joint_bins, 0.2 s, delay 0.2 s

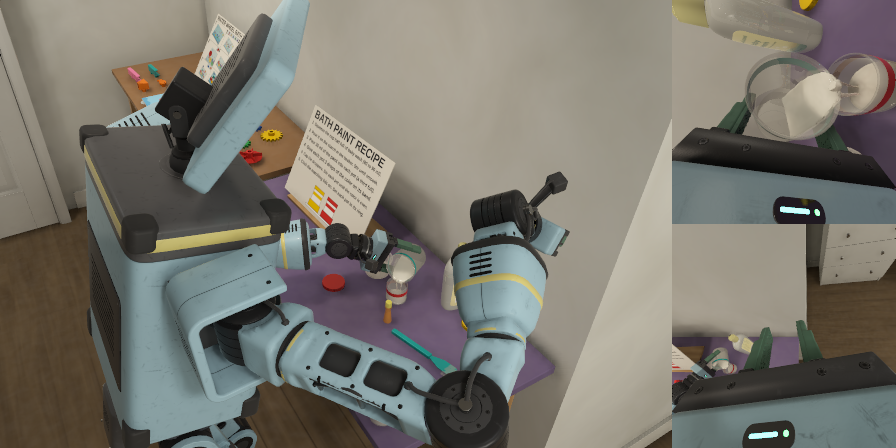R joints 106 66 -74 114 65 -63 -139, 559 -309 486, 80 16 -58, 21 -98 1, 35. L joints 28 12 -26 83 18 -26 87, 596 114 88, 84 -37 -39, -34 20 -92, 76. Torso joints 500. Base. Camera -165 -832 1127, 39 69 -61, 87 -49 0

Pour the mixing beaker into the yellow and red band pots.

128 128 128 128 128 128 128 80 127 127 129 129 122 130 126 170 128 128 128 128
